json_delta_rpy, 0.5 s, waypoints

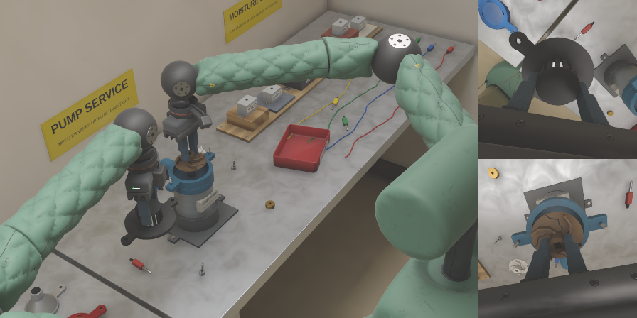R 837 -4 220, 0 0 -100, -27 96 0, 22. L 680 199 258, 0 0 -100, 73 -69 0, 55. Camera -331 654 1199, 66 -45 -60, -60 -79 -6

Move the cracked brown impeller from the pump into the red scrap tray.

{"right": {"position": {"x": 6.2, "y": -47.5, "z": 50.1}, "rotation": {"roll": -0.2, "pitch": 0.1, "yaw": -2.3}, "grip": 0.00}, "left": {"position": {"x": 1.8, "y": 0.1, "z": -1.4}, "rotation": {"roll": 0.0, "pitch": 0.1, "yaw": 0.0}, "grip": 0.41}}
